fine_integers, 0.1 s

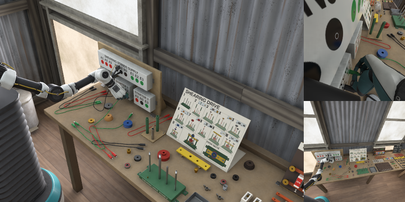R 611 -530 76, 55 8 -83, -25 -93 -25, 0, tips 16 37 105, 18 59 108, 6 45 63, -10 43 56, -22 41 51. Base. Camera -724 -1572 1271, 68 43 -59, 53 -85 0
61072,-53008,7571,-28071,4679,-8303,0,1616,3721,10498,1820,5872,10792,632,4482,6251,-991,4282,5600,-2154,4150,5078,0,0,0

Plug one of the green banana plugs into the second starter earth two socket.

61756,-52836,7854,-28035,4576,-8396,0,2181,5739,9160,2346,3738,9288,630,4484,6242,-1002,4296,5581,-2108,4072,5128,-17,8,-5
